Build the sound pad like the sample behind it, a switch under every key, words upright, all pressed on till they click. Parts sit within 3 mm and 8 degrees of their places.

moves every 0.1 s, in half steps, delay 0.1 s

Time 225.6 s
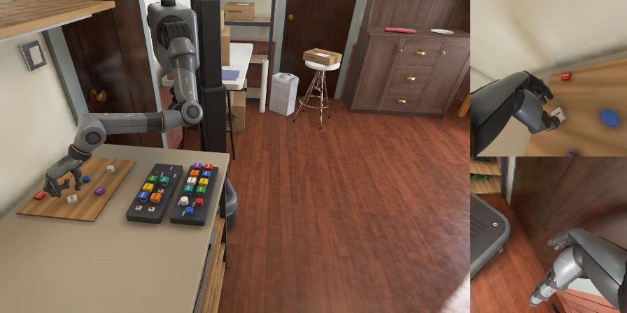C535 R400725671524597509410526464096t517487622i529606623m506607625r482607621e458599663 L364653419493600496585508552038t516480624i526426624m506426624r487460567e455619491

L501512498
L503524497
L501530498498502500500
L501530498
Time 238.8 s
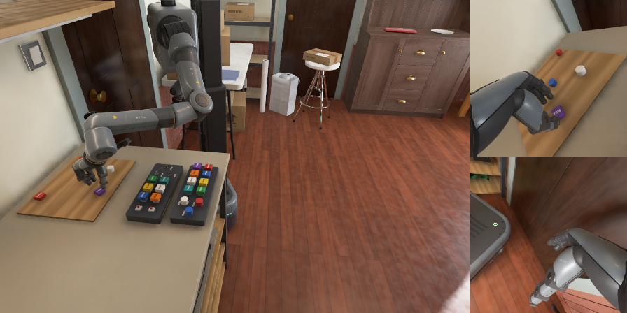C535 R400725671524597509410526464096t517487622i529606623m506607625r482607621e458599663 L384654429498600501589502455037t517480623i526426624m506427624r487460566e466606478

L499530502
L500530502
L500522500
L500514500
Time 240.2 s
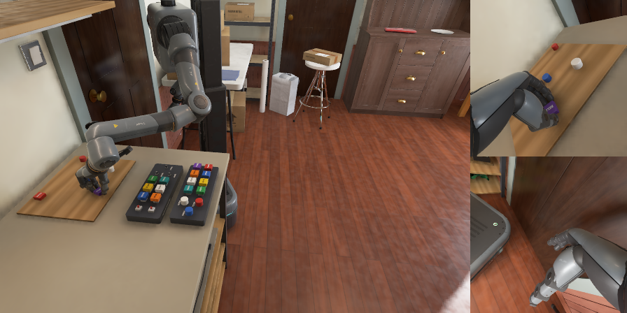C535 R400725671524597509410526464096t517487622i529606623m506607625r482607621e458599663 L384661429498600501589502455026t517473623i526431624m506431624r487460566e464607479

Lt501490498i499507499m500507499r500500497
Lt501488497m500506498r500500497
L500492500t501487497i499507499m500506498r500500497
L500478500r500500497
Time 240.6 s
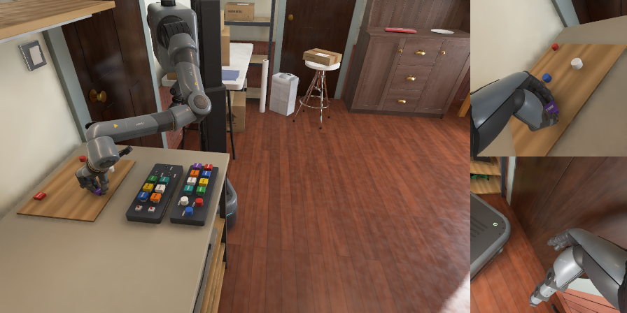C535 R400725671524597509410526464096t517487622i529606623m506607625r482607621e458599663 L384660429498600501589502455023t517473623i525433624m506434624r487460563e464607479

L508460498500488500500
L519442491500464500500m500506498r500500497
L530438487500442502500
L538450485500428502500r500499497
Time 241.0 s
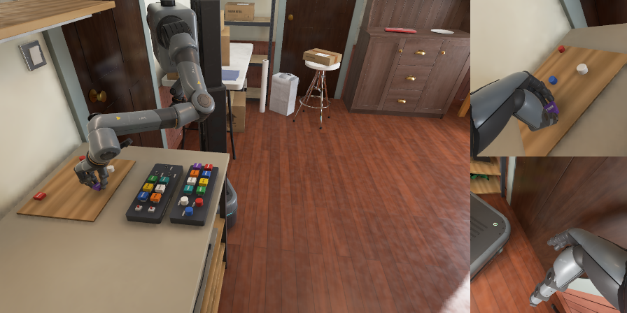C535 R400725671524597509410526464096t517487622i529606623m506607625r482607621e458599663 L386651427498600500596502472023t517473623i525433625m506434624r487459560e472606483

L541464482500420502500
L540474480500418500500
L540480478500416500500r500499499e522526557
L540484480500416502500e505532554
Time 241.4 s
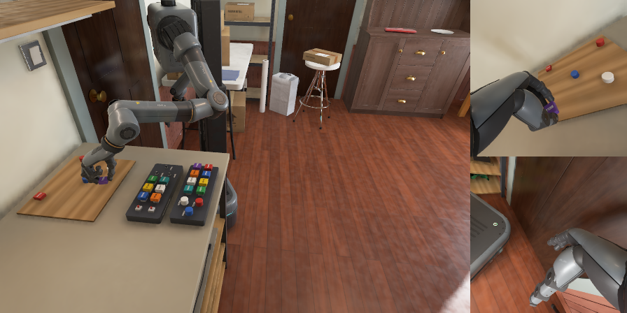C535 R400725671524597509410526464096t517487622i529606623m506607625r482607621e457599663 L396643423498600499595502531023t517473623i525433625m506434624r487459558e481610494

L540486480500416502500e493534549
L542490480500416500500e481534542
L540492480500418500500
L540496480500418500500
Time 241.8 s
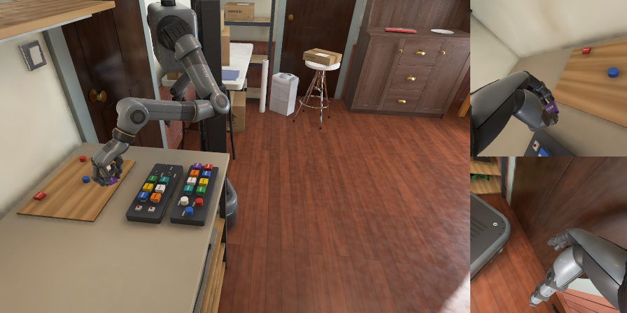C535 R400725671524597509410526464096t517487622i529606623m506607625r482607621e457599663 L405640419498600498558503581023t517473623i525433625m506434624r487458557e478617504

L540498478502416500500
L540500478501416498500
L540502480501416498500
L540504480500416500500
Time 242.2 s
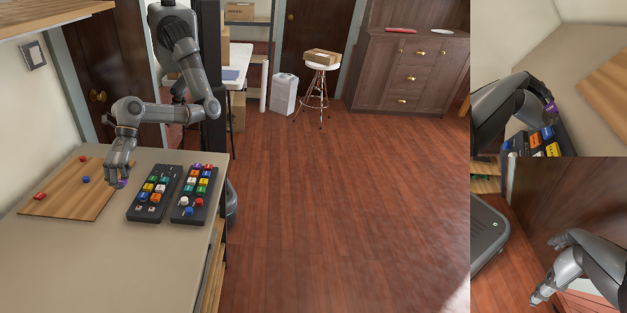C535 R400725671524597509410526464096t517487622i529606623m506607625r482607621e457599663 L414639414500600497500503600023t517473623i525433625m506434624r487458557e466623505

L540504478500416500500e439508478
L540506478501416498500e439502469
L540508478501416498500e434498464
L540512478502416500500e433494462
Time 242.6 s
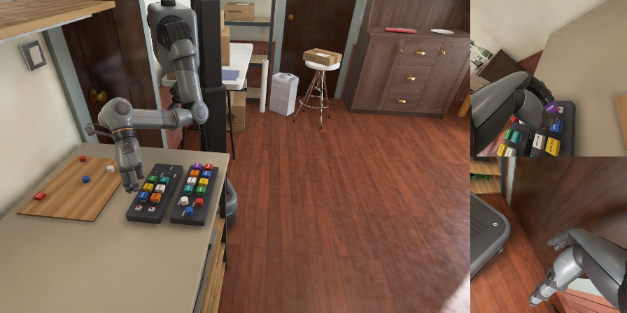C535 R400725671524597509410526464096t517487622i529606623m506607625r482607621e457599663 L423640410501600497441503581023t517473623i525434625m506434624r487458557e453624500

L539514481502418500500e437486460
L537516481502422500500
L533522482502432500500
L527530485502446500500
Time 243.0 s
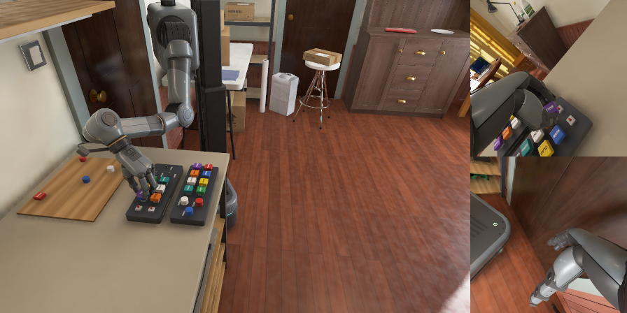C535 R400725671524597509410526464096t517487622i529606623m506607625r482607621e457599663 L432643405502600499406503533023t517473623i525434625m506434624r487458557e441621492

L519530491500464500500
L507526496500482500500
L500518500
L500508502
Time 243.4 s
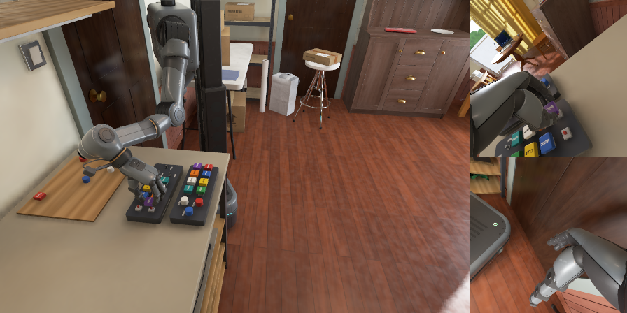C535 R400725671524597509410526464096t517487622i529606623m506607625r482607621e457599663 L435649404503600500401503511023t517473623i525434625m506434624r487458557e437619490

hold
L500500500
hold
L500504500500502500500
L500508500500504500500
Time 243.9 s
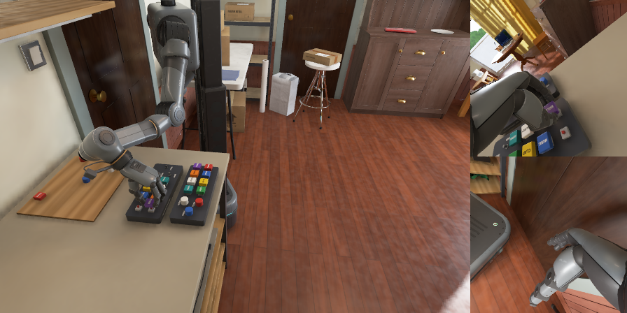C535 R400725671524597509410526464096t517487622i529606623m506607625r482607621e457599663 L435650404503600500401503511023t517473623i525434625m506434624r487458557e437619490

L500514500500506500500
L500514500500506500500
L500512500
L500510500
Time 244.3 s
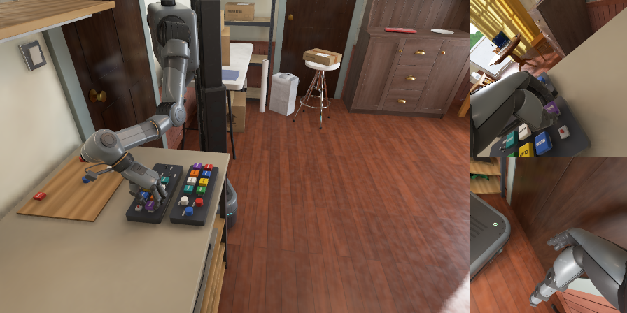C535 R400725671524597509410526464096t517487622i529606623m506607625r482607621e457599663 L435652404503600500401503515023t517473623i525434625m506434624r487458557e438620491

hold
hold
Lt502483495i499509497m500508497
Lt504467486i499517493m500516493r500500501
Lt507452473i498526489m500524488
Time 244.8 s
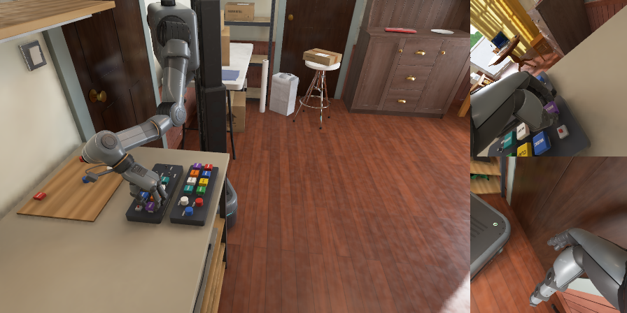C535 R400725671524597509410526464096t517487622i529606623m506607625r482607621e457599663 L435653404503600500401503515022t517472623i525434625m506434624r487458557e438620491

Lt508451472i498527489m500524488r500499500
L500504500i498527488m500525487
L500508502t509452472
L500514502r500500499
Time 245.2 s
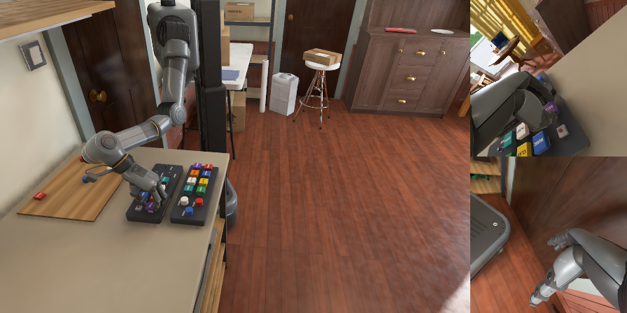C535 R400725671524597509410526464096t517487622i529606623m506607625r482607621e457599663 L435653404503600500401503515020t516471623i525434624m506434624r486457557e438620491

L500522502
L500530502
L500538502
L500544502
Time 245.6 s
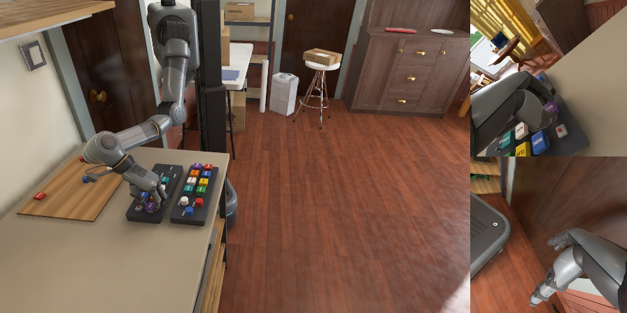C535 R400725672524597509410526464096t517487622i529606623m506607625r482607621e457599663 L435654404503600498401503515020t516471623i525434624m506435624r486457557e438620492

L500546502
L500542502
L500530502
L500514502
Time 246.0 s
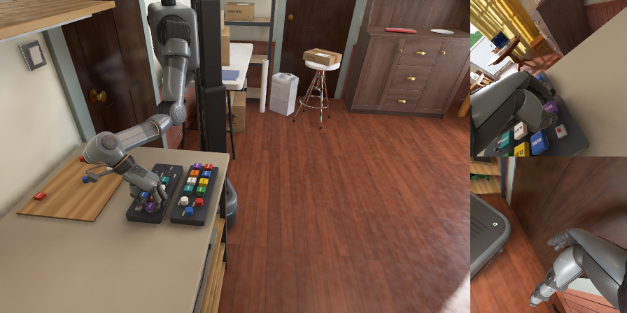C535 R400725672524597509410526464096t517487622i529606623m506607625r482607621e457599663 L435654404503600498401503515020t516471623i525435624m506435623r486457557e438620492

L500510502
L500508502
L500506502
hold
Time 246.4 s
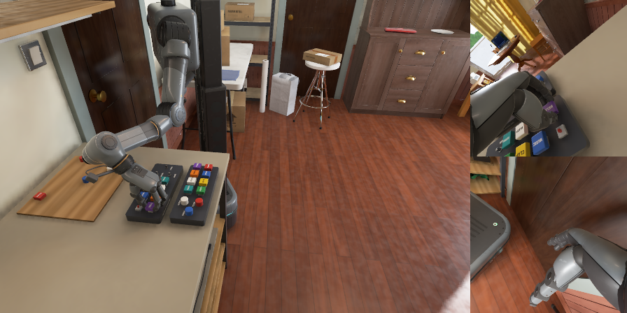C535 R400725671524597509410526464096t517487622i529606623m506607625r482607621e457599663 L435654404503600500401503515020t516472623i525435624m506435623r486457557e438620492

hold
L500504502t504472490i499514496m500513495
L500498502t501500500i500501500m500501500
L500486502t500501500i500499500m500499500
L494470501500506500500t500501500i500499500m500499500
L469456507498528499500t500501499i500498499m500498499e516504506
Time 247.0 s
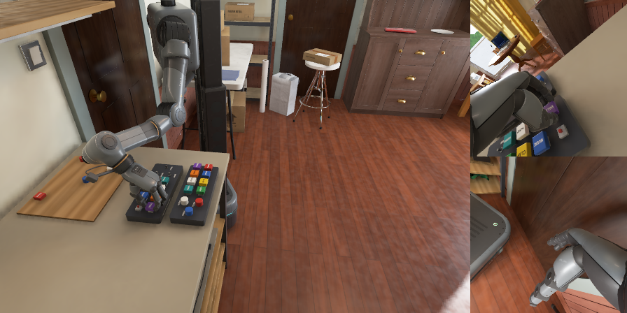C535 R400725671524597509410526464096t517487622i529606623m506607625r482607621e457599663 L435652404503600500401503516025t516474624i525434624m506434624r486457557e438620491

L442456514500552498500t500504500i500496500m500496500r500501502e525512517
L424466516500570498500t500508500i501492500m500492500r500501505e526514525
L413476517500580500500t500506500m500494501r500503507e529514526
L412484517500582498500i500497501r500502507e532512523
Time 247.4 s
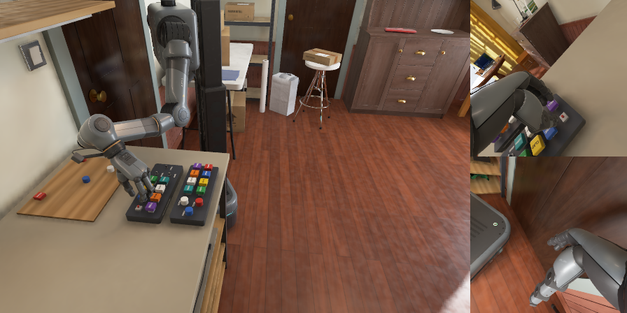C535 R400725671524597509410526464096t517487622i529606623m506607625r482607621e458599663 L422644406503600498416504554034t516478623i526428624m506428624r487458560e444623496

L412488517500582498500r500501505e533508517
L412492519500582500500t501500500r500500503e532502513
L412494517498582500500e532500507
L412496517498582500500r500500501e531496499
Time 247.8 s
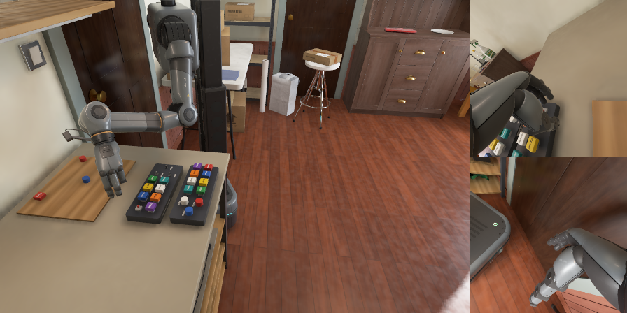C535 R400725671524597509410526464096t517487622i529606623m506607625r482607621e457599663 L402641410503600496463505593038t517481623i526427625m506426624r487460566e451624498

L412498517498582500500
L412498517499582502500
L413500515500582502500
L411502515500584502500
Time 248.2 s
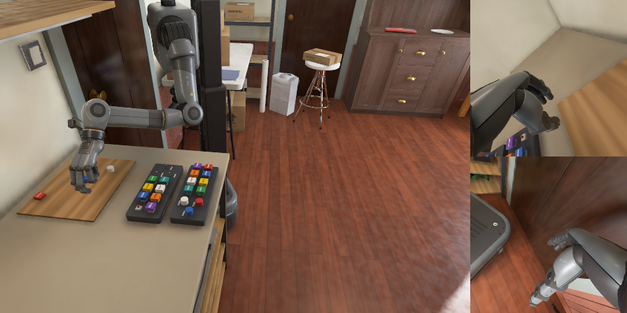C535 R400725671524597509410526464096t517487622i529606623m506607625r482607621e457599663 L383641414500600495524505597038t517481623i526427625m506426624r487460566e455622495

L411504515499584502500
L413506515499582502500
L413508515499582502500
L411512513500582502500
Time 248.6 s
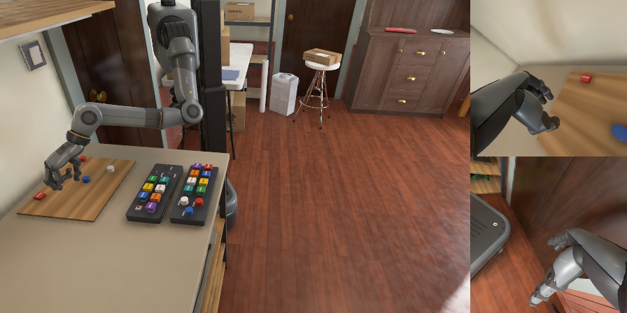C535 R400725671524597509410526464096t517487622i529606623m506607625r482607621e457599663 L364642418496600495576506564038t517481623i526427625m506426624r487460566e454616486

L412514511500580502500
L416518510501578504500
L422522510501572504500
L434524508500560502500
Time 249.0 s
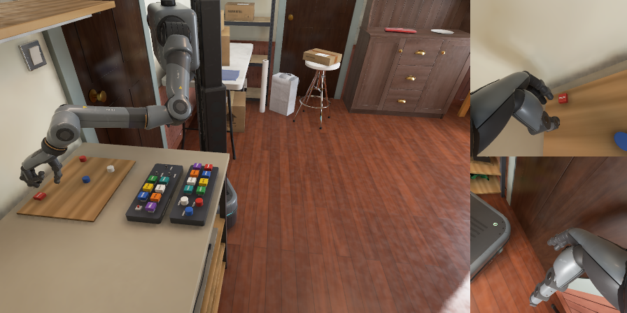C535 R400725671524597509410526464096t517487622i529606623m506607625r482607621e457599663 L345646421493600499599507510038t517481623i526427625m506426624r487460566e441607475

L450526506500546502500
L470524503500528502500
L486520501500514502500
L496512501
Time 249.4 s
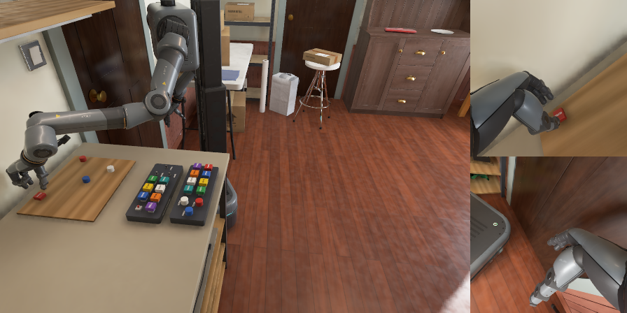C535 R400725671524597509410526464096t517487622i529606623m506607625r482607621e457599663 L336652423492600502598508480038t517481623i526427625m506426624r487460566e429602472

hold
hold
L501512498
L501524498
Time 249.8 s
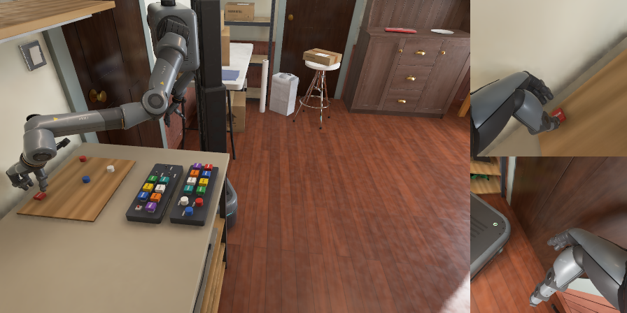C535 R400725671524597509410526464096t517487622i529606623m506607625r482607621e457599663 L335653423492600502597508479038t517481623i526427625m506426624r487460566e428602473

L501530498
L501528498
L501522498
L500514500
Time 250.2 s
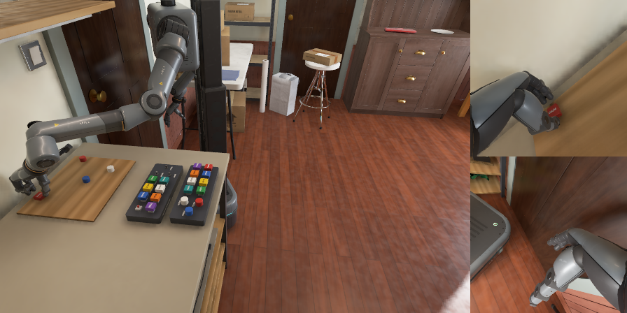C535 R400725671524597509410526464096t517487622i529606623m506607625r482607621e457599663 L336659423492600502597508479038t517481623i526427625m506426624r487460566e427603473

hold
hold
hold
Lt500495500i499506499m500505500
Lt500490500m500511500
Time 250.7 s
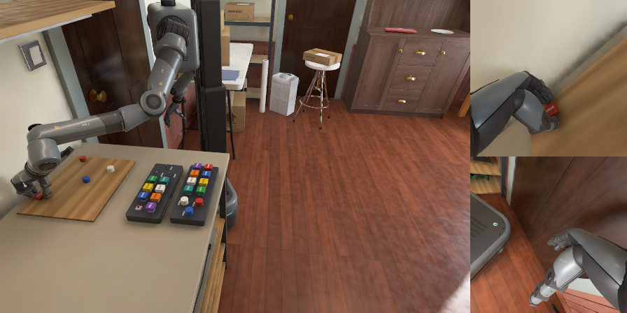C535 R400725671524597509410526464096t517487622i529606623m506607625r482607621e457599663 L336660423492600502597508479038t517481623i526427625m506426624r487460566e426603474

Lt500489500i499506500m500510500
Lt500497500i500504500m500505500
Lt500503500i500504500m500499500
Lt500497499i500501500m500503499
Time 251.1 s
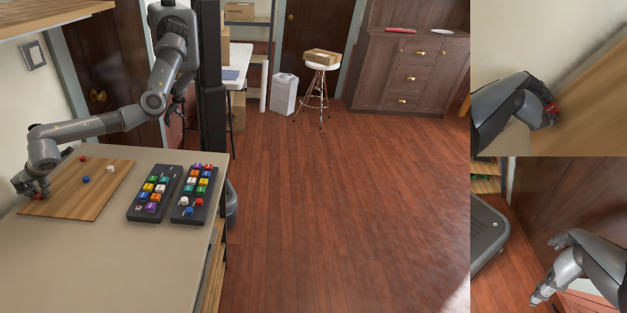C535 R400725671524597509410526464096t517487622i529606623m506607625r482607621e457599663 L336660423492600502597508479025t517475624i525433625m506434625r487460566e426603474

Lt501490498i500502499m500505498r500500497
Lt501485497i500503499m500507498
L500492500r500500497
L500478500i500505499m500507498r500500497
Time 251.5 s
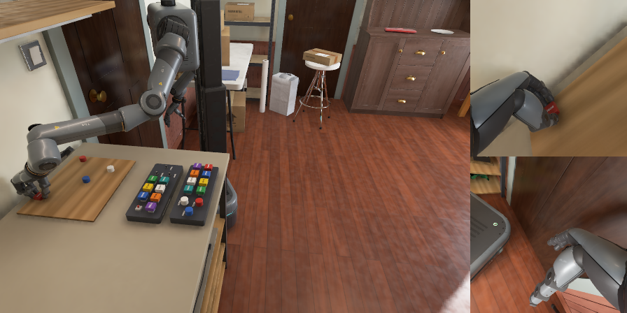C535 R400725671524597509410526464096t517487622i529606623m506607625r482607621e457599663 L336660423492600502597508479023t517473623i525433624m506435625r487460564e427603474

L512458497500488498500m500508497r500500497
L534442494500466498500i500506498
L558440492500444500500r500500497
L574450491500428502500e598538532
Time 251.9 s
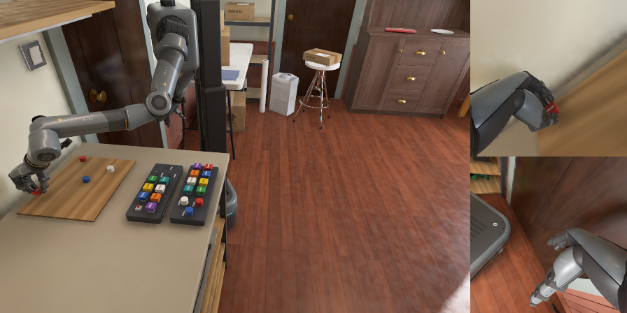C535 R400725671524597509410526464096t517487622i529606623m506607625r482607621e457599663 L340651421493600500600507496022t517473623i525434624m506435625r487460561e440606474

L579462487500418502500e582542544
L579472485500414502500i500505499r500499498e562542551
L579480485500414500500
L581484485500414500500
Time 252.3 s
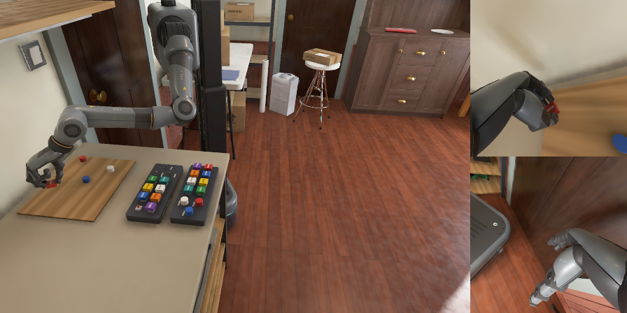C535 R400725671524597509410526464096t517487622i529606623m506607625r482607621e457599663 L358643418493600496584508554023t517473623i525434624m506435625r487459558e454615484

L581488485500414500500r500499499
L581492485500414500500
L580496483500414498500
L580498483501412498500
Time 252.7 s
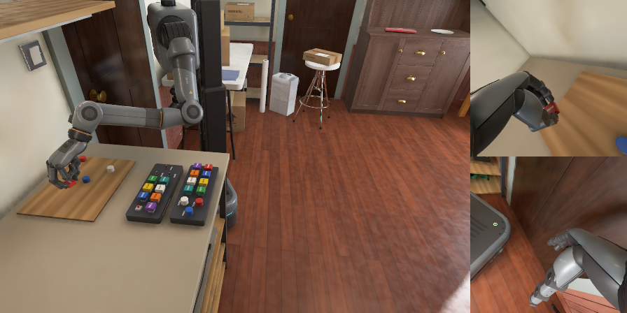C535 R400725671524597509410526464096t517487622i529606623m506607625r482607621e458599663 L375640415496600492535508593023t517473623i525434624m506435625r487458557e454621494

L580500483502412500500
L580500483502414500500e467508508
L581502485501414498500e465502500
L583504484501414498500e459498493
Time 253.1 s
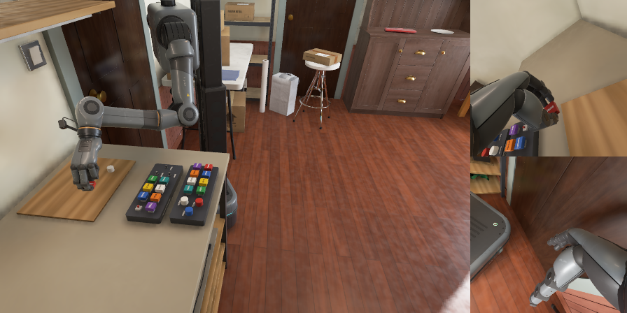C535 R400725671524597509410526464096t517487622i529606623m506607625r482607621e458599663 L393639411501600493472507596023t517473623i525434624m506435625r487458557e447623497

L581510485501414498500e456496490
L580512483501414498500e455492484
L578514483501416498500e456486478
L576516484502418500500e442484483
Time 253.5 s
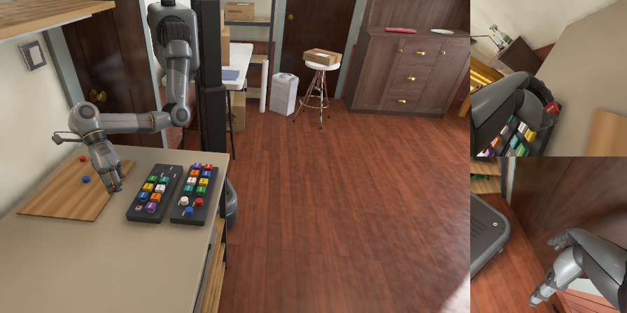C535 R400725671524597509410526464096t517487622i529606623m506607625r482607621e458599663 L410641408506600495421507560023t517473623i525434624m506435625r487458557e438622494

L569522486502426500500e430484490
L553532491501442498500e435484493
L534534496501462498500e454488497
L514530499e474494502
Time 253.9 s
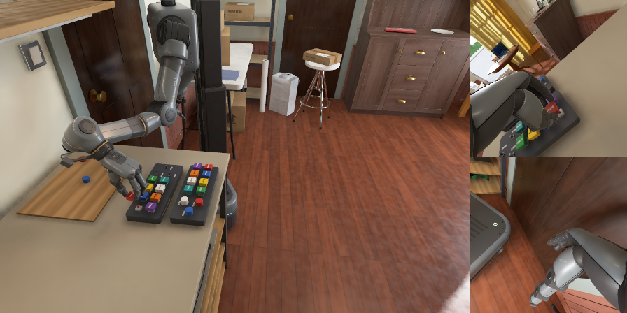C535 R400725671524597509410526464096t517487622i529606623m506607625r482607621e457599663 L424646405507600499402507516023t517473623i525434624m506435625r487458557e426619492

L502522500500496500500e487500505
hold
hold
L500500500
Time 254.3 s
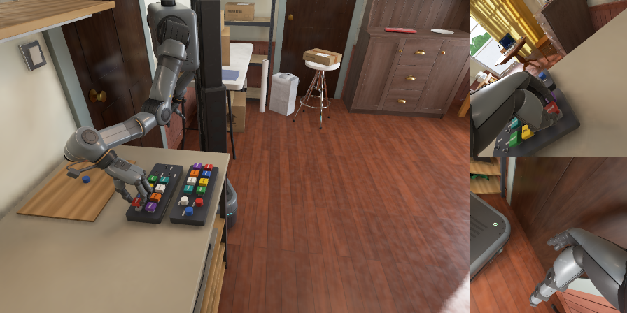C535 R400725671524597509410526464096t517487622i529606623m506607625r482607621e458599663 L424649405507600499401507512023t517473623i525434624m506435625r487458557e424619492

hold
L500504500500502500500
L498508500500506500500
L498512500500508498500
L498512500500506498500
